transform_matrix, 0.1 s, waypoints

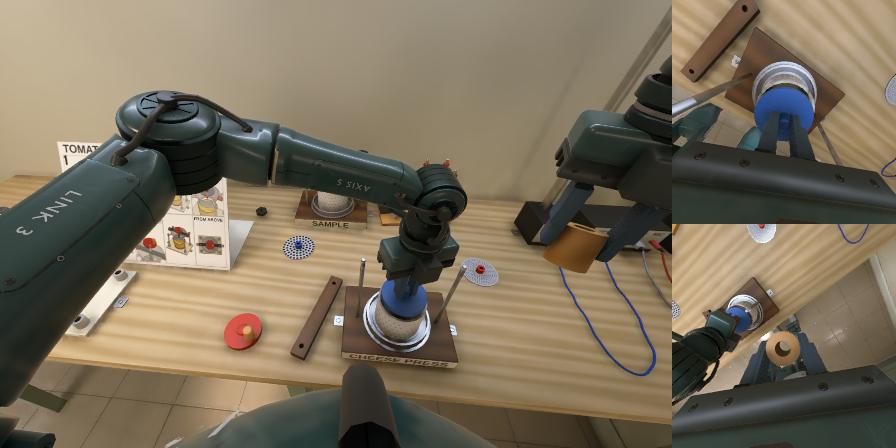R 332 -234 346, 0 0 -100, -42 -91 0, 39. L 397 -95 141, 0 0 -100, 34 -94 0, 16. Base. Head 5 42. Camera 113 7 546, 74 6 -67, 9 -100 0
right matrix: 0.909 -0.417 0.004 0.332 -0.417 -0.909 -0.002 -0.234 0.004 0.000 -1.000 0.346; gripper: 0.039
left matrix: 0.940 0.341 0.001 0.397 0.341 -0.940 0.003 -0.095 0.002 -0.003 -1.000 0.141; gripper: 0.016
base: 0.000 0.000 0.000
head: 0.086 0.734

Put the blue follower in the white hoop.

right matrix: 0.911 -0.412 0.004 0.332 -0.412 -0.911 0.001 -0.234 0.003 -0.002 -1.000 0.346; gripper: 0.034
left matrix: 0.935 0.354 -0.005 0.397 0.354 -0.935 -0.001 -0.095 -0.005 -0.001 -1.000 0.140; gripper: 0.013
head: 0.083 0.734
